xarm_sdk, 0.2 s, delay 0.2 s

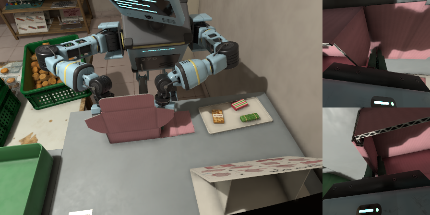R 570 -270 42, 45 0 -89, -1 100 0, 8. L 569 -36 20, 41 -12 -91, 29 96 0, 3. Base. Camera 1121 -86 808, -64 6 -76, 12 99 -2
right.set_servo_cartesian([570.0, -269.7, 41.8, -179.8, 27.0, -179.6])
right.set_gripper_position(64)
left.set_servo_cartesian([568.5, -36.4, 19.8, 179.8, 25.1, 163.2])
left.set_gripper_position(22)
base.move(0.0, 0.0, 0.0)

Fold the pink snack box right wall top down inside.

right.set_servo_cartesian([569.0, -269.4, 18.0, -180.4, 27.0, -179.9])
right.set_gripper_position(63)
left.set_servo_cartesian([568.2, -39.2, 13.0, 180.1, 25.0, 162.5])
left.set_gripper_position(41)
base.move(0.0, -0.2, 0.0)
